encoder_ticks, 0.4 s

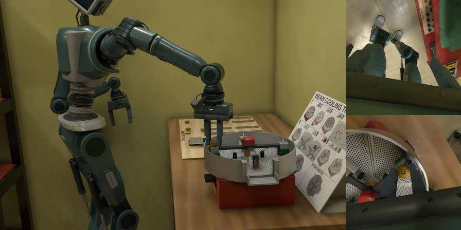R joints 42 111 -84 65 -57 64 95, 141 -755 177, -1 0 -100, -53 85 0, 25. L joints -22 14 -12 135 22 -105 50, 227 156 37, 0 -24 -97, 44 -87 22, 110. Torso joints 485. Base. Camera -549 -1676 549, 50 83 -24, 85 -52 -5
2529,3306,1097,2784,1404,2775,3132,25,1797,2209,1909,3588,2299,853,2616,110,485,0,0,2048

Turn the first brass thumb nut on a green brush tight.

2464,3305,1121,2777,1451,2760,3652,14,1796,2209,1909,3585,2299,856,2615,110,486,0,0,2048
